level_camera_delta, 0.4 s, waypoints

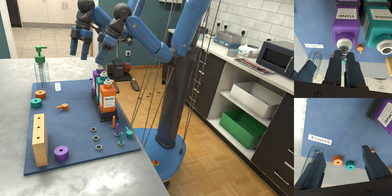R -288 338 932, -15 97 -20, 81 0 -58, 68. L -175 326 860, -40 91 -10, 23 0 -97, 12. Base. Camera 532, 6 50 87, 99 -12 0

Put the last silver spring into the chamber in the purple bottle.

R500500500 L500507500500500500497
